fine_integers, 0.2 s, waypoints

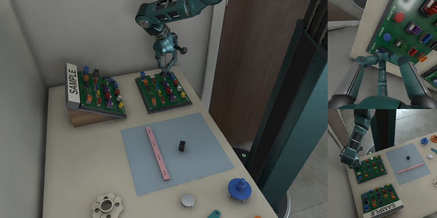R 360 -186 806, 1 -1 -100, 93 36 1, 0, tips 0 -6 153, 6 3 151, -5 3 151. Base. Camera 309 686 1370, 5 -74 -67, -100 -6 0
36049,-18604,80572,17727,25770,-14,0,0,-582,15270,576,332,15120,-477,275,15149,0,0,0

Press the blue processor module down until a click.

35806,-18372,79568,17781,25882,-9,2984,0,1618,13670,-2024,-1168,13020,2223,-1225,12949,11,-1,0
